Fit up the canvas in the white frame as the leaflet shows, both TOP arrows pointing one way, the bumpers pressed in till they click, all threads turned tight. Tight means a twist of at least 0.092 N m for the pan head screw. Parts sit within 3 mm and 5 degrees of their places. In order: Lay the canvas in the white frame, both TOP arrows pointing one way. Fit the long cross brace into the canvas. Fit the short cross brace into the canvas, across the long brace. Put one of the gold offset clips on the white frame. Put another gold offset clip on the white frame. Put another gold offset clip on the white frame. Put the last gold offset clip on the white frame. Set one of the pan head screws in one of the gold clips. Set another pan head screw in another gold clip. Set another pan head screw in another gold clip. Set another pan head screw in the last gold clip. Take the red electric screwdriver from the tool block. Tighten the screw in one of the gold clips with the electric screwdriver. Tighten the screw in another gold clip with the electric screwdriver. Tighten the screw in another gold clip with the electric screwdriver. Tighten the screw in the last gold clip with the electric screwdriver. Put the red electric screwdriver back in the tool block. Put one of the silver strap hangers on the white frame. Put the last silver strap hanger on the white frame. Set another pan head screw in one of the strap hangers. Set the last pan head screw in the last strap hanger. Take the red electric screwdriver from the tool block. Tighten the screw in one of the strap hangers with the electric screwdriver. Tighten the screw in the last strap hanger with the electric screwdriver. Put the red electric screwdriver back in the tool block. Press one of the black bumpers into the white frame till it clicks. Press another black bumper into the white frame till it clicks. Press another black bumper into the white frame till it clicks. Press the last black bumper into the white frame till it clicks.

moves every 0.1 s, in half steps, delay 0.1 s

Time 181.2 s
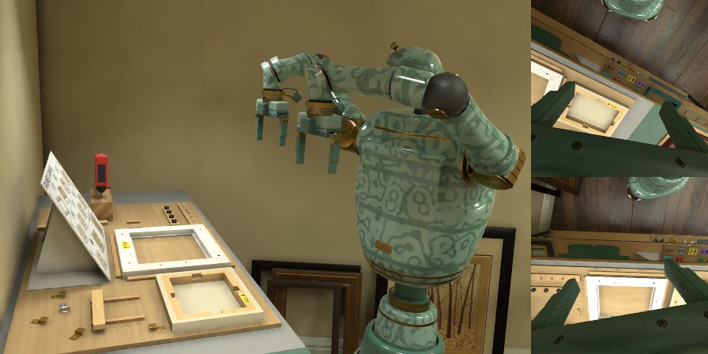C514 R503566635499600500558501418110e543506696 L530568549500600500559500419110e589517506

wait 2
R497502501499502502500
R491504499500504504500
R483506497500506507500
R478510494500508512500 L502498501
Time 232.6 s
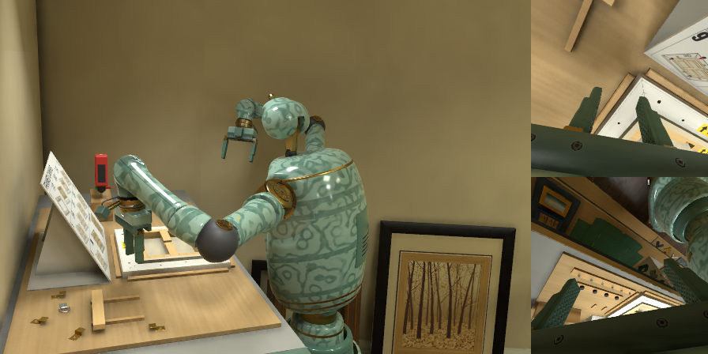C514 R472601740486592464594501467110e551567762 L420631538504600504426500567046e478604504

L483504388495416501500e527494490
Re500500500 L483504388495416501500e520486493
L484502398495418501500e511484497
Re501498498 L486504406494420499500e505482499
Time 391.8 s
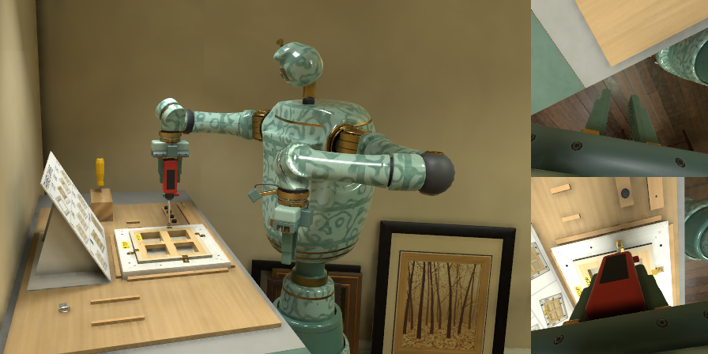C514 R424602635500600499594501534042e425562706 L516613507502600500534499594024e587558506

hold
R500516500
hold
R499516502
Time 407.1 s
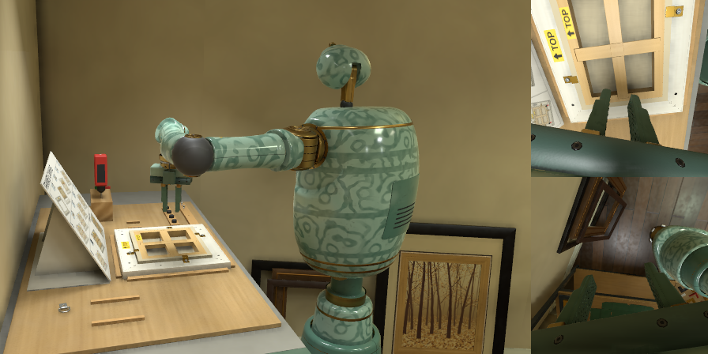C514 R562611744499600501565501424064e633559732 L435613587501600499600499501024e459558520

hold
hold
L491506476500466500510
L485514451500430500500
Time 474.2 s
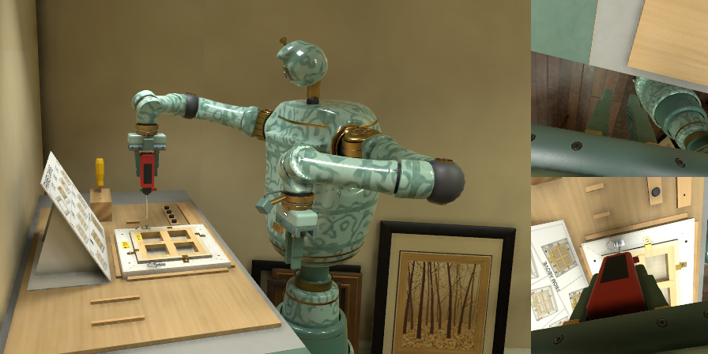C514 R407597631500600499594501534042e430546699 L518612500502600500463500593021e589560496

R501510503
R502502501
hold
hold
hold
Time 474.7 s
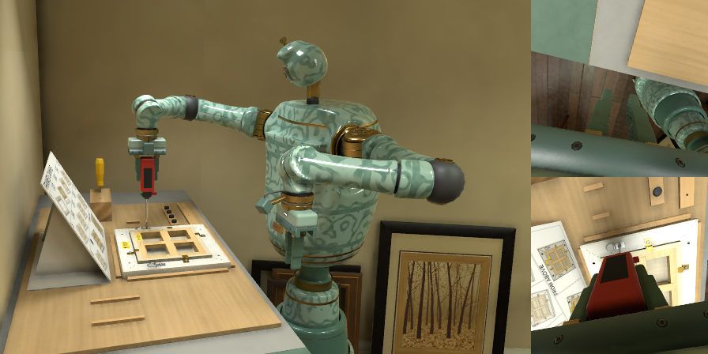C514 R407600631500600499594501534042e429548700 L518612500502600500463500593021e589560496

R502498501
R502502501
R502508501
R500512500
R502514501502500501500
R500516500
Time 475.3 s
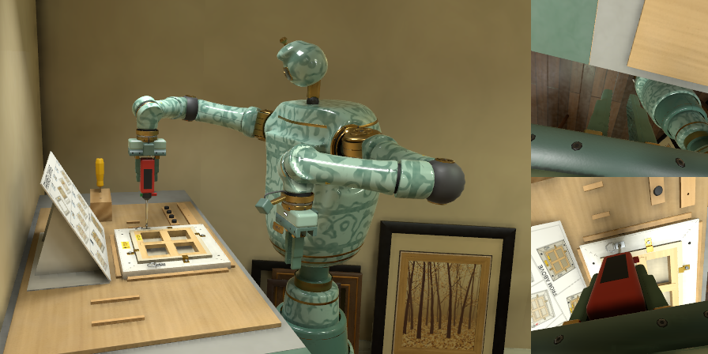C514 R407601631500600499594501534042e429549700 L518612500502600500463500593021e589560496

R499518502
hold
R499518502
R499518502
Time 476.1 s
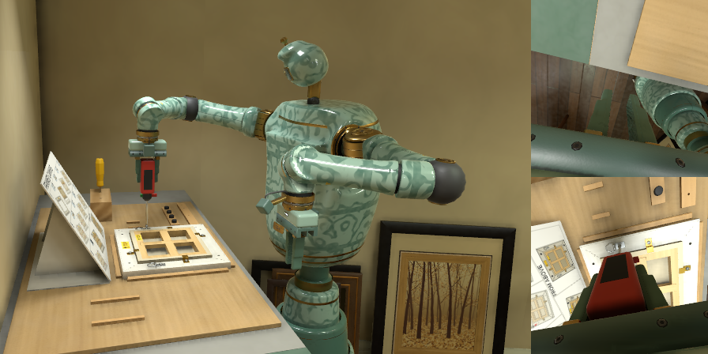C514 R407601631499600499594501534042e429549699 L518612500502600500463500593021e589560496

hold
R499518502
hold
R499518502
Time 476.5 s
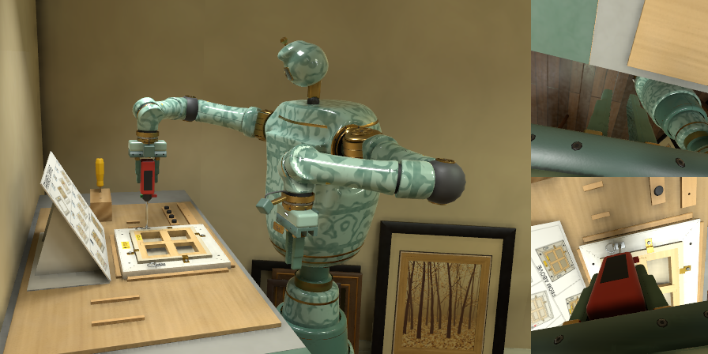C514 R407602631499600499594501534042e429549699 L518612500502600500463500593021e589560496

hold
hold
R498518503
hold
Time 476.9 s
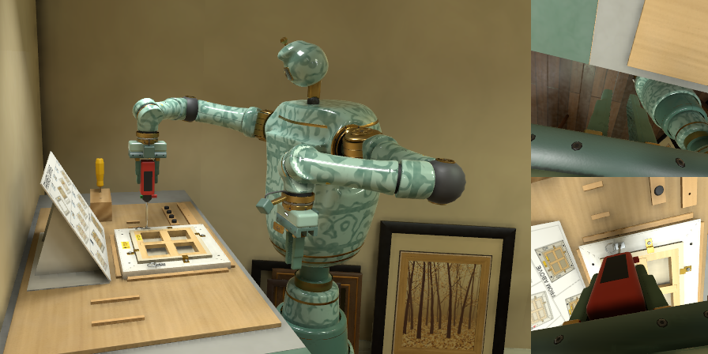C514 R407602631499600499594501534042e429549699 L518612500502600500463500593021e589560496

hold
R499518502
hold
hold
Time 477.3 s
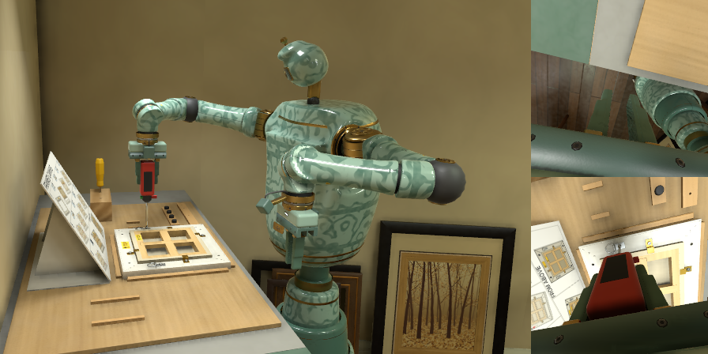C514 R407603631499600499594501534042e429550699 L518612500502600500463500593021e589560496

R499518502
hold
hold
R499518502
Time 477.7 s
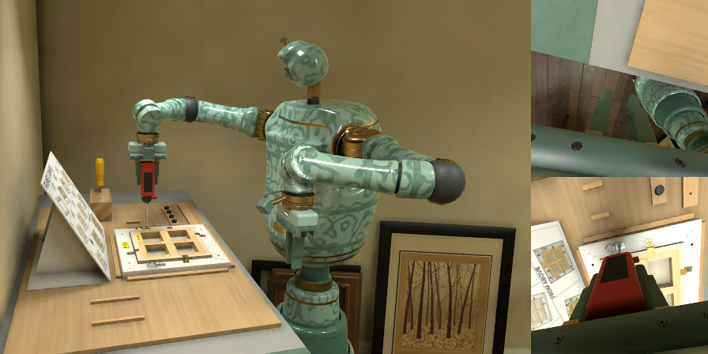C514 R407603631499600499594501534042e429550699 L518612500502600500463500593021e589560496

hold
R499518502
hold
hold
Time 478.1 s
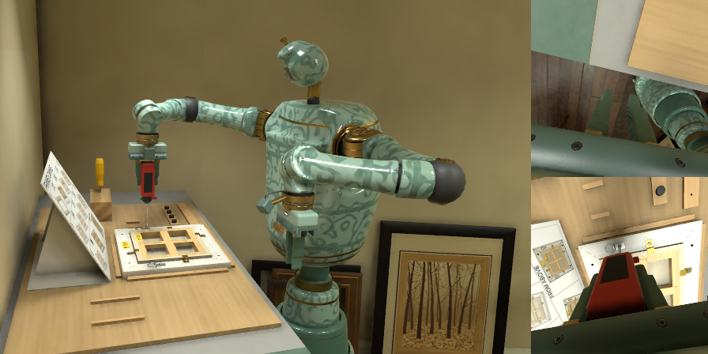C514 R407603631499600499593501536042e429550699 L518612500502600500463500593021e589560496

hold
hold
hold
hold
R498514503498500499500
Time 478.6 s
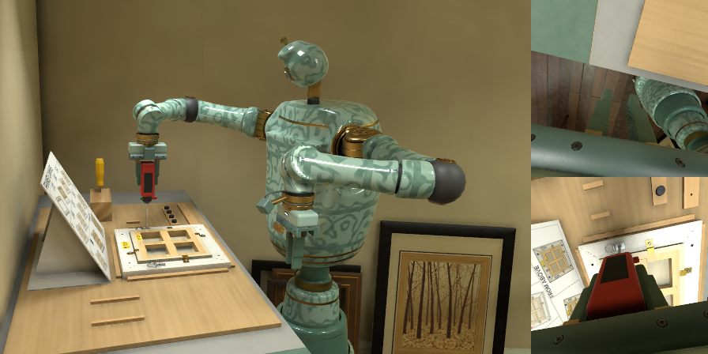C514 R407603631499600499594501535042e429550699 L518612500502600500463500593021e589560496

R498510503498496499500
R499506502500494500500
R500500500
R500494500
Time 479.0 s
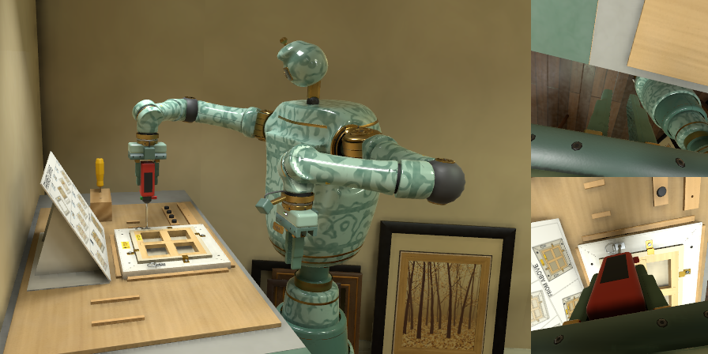C514 R407603631499600499593501538042e429550700 L518612500502600500463500593021e589560496

R499490502500498500500
R501488503
hold
hold
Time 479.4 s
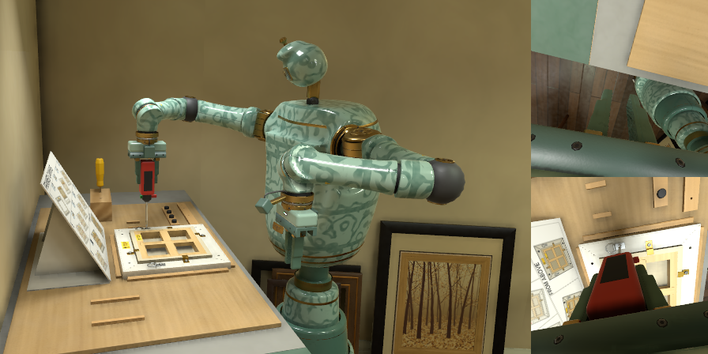C514 R407602631499600499592501539042e429549700 L518612500502600500463500593021e589560496

hold
hold
R492482505
R482468515
R461464535500502500500
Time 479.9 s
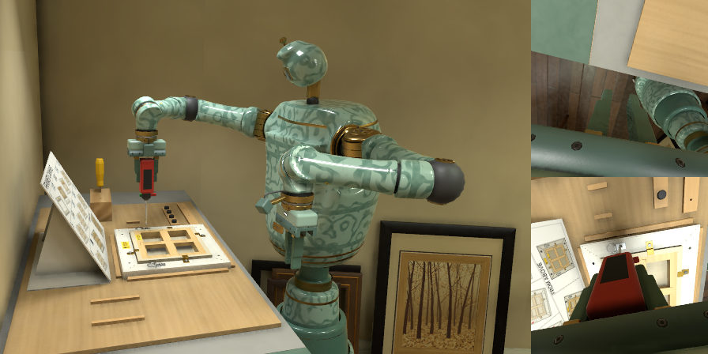C514 R406600632499600499592501539042e429549700 L518612500502600500463500593021e589560496

R439468552
R421472567500504500500
R410474574
R405472579502502501500
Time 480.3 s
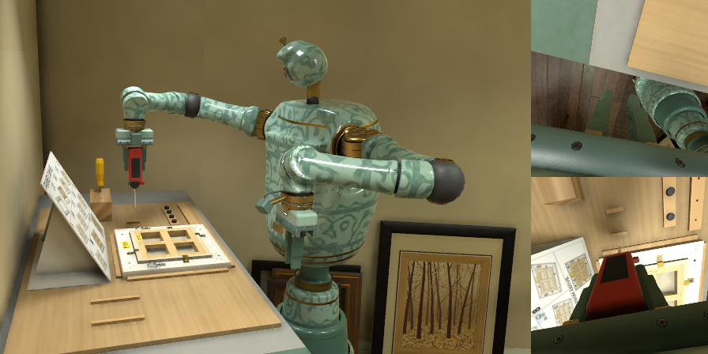C514 R390593646500600498593501537042e432545704 L518612500502600500463500593021e589560496

R408474578502502501500
R405472579501504503500
R406474577
R413474572503502502500
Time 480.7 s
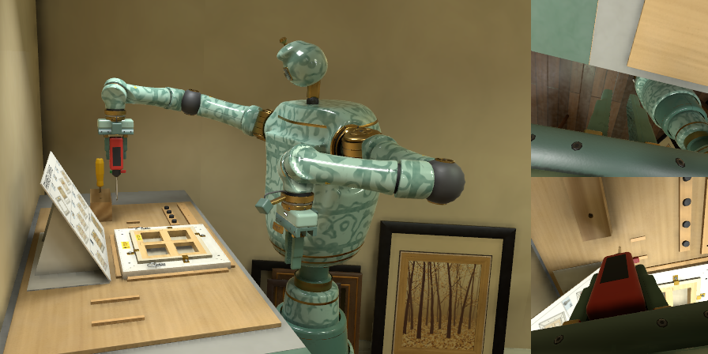C514 R370588662500600498594501535042e431543701 L518612500502600500463500593021e589560496

R426478563503502502500
R446488545
R465496528501502503500
R483498513
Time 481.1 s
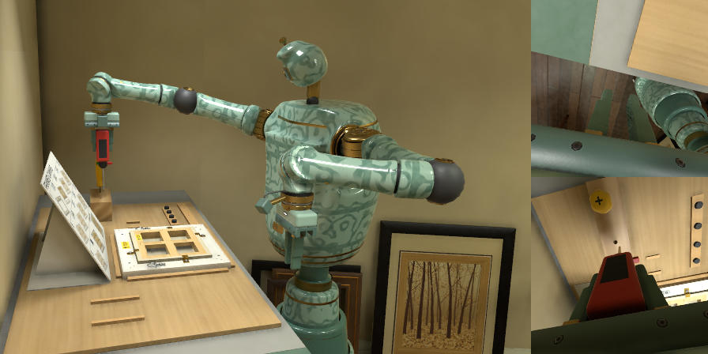C514 R359586672500600499594501534042e428542692 L518612500502600500463500593021e589560496

hold
hold
hold
hold
hold
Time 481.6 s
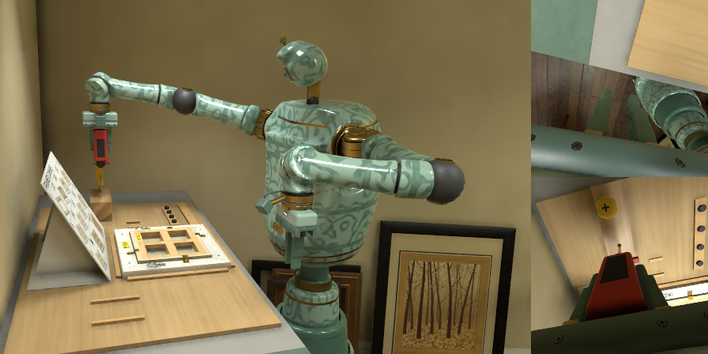C514 R358586673499600499594501534042e428542690 L518612500502600500463500593021e589560496

R500506500
R501516498
R499520497498500499500
R499518497
R501518498
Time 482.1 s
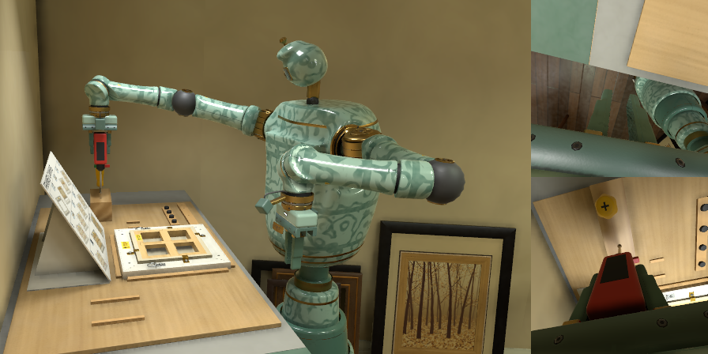C514 R357589673499600499594501534042e427543690 L518612500502600500463500593021e589560496

R502518501
R502510501
hold
hold
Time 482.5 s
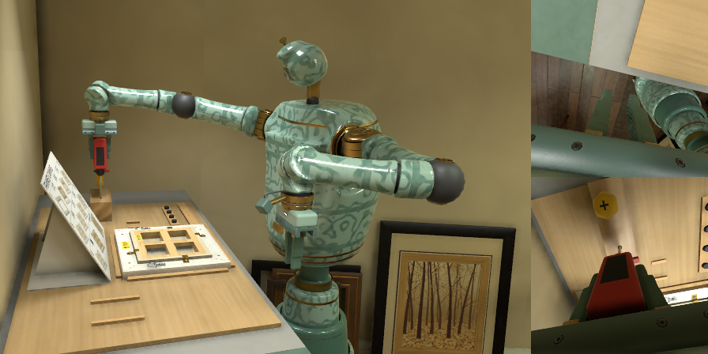C514 R357593673499600499594501534042e427546690 L518612500502600500463500593021e589560496

hold
hold
R502504501
R502512501
R502516501
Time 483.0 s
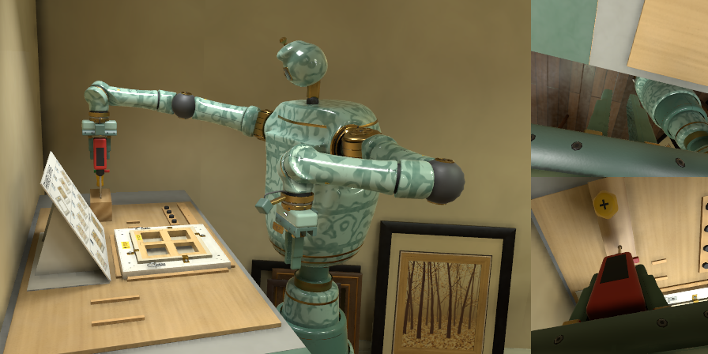C514 R357594673499600499594501534042e427546691 L518612500502600500463500593021e589560496

R500520500
R500542500
R499554502
R502548501
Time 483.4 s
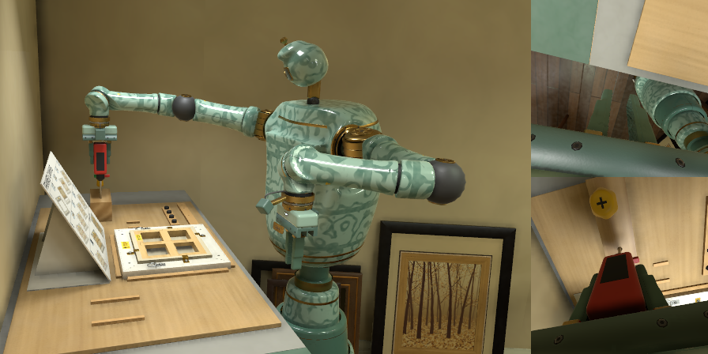C514 R357599673499600499594501534042e427549692 L518612500502600500463500593021e589560496

R502536501
R502518501
R502504501
R502498501
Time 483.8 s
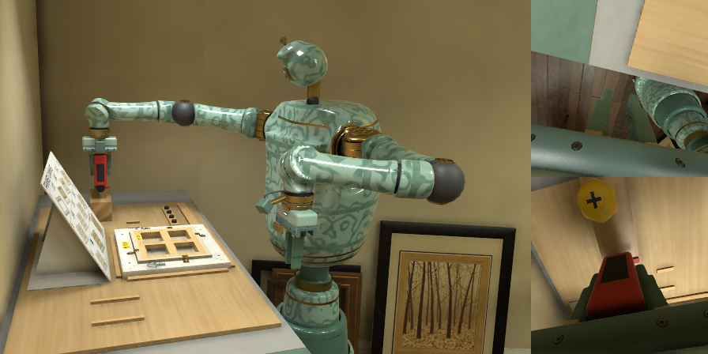C514 R357608673499600498594501534042e427553693 L518612500502600500463500593021e589560496

hold
R502498501500500500522
hold
hold
